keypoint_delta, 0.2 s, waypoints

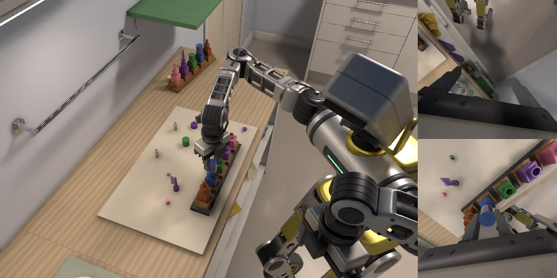R 22 886 775, 0 100 0, 74 0 67, 33. L 216 633 308, 0 100 0, 35 0 -94, 110. Base. Camera 1837, 1 70 71, 100 -1 0

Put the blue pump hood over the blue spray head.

R500510500508501507492501493 L500500500 B500500500
